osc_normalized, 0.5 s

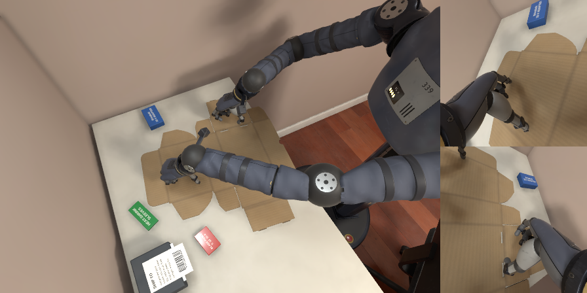R 541 -176 38, -17 6 -98, 92 -35 -18, 38, tips 15 9 118, 16 81 115, 6 44 75, -10 40 66, -21 39 60. L 728 33 21, -12 5 -99, -91 40 13, 72, tips 15 12 123, 15 -106 124, 6 -43 75, -10 -40 66, -21 -39 60. Base. Camera 623 380 776, -4 -52 -85, -100 9 0

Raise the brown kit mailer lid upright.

[0.230, -0.140, -0.017, -0.003, 0.003, 0.118, 0.42, 0.002, 0.016, -0.020, -0.002, -0.007, 0.005, 0.000, 0.000, 0.000, 0.000, 0.006, 0.001, 0.005, 0.000, 0.000, 0.000, 0.000, 0.000, 0.000, 0.000, 0.000, -0.48, 0.000, 0.000, 0.000, -0.010, 0.001, -0.002, 0.000, 0.000, 0.000, 0.000, 0.000, 0.000, 0.000, 0.000, 0.000, 0.000, 0.000, 0.000]
